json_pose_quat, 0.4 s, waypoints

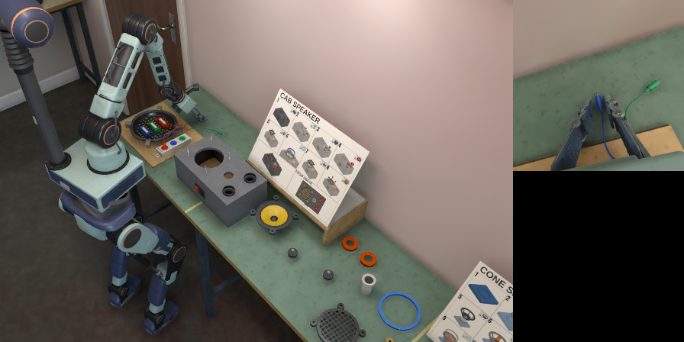R 554 24 25, 51 -15 -85, -28 -96 0, 27. Base. Camera -745 -1190 1532, 56 40 -72, 58 -81 1
{"arm": {"position": [0.554, 0.024, 0.025], "rotation": [0.039, 0.952, -0.136, 0.271], "gripper": 0.027}, "base": [0.000, 0.000, 0.000]}

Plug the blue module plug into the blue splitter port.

{"arm": {"gripper": 0.000}}
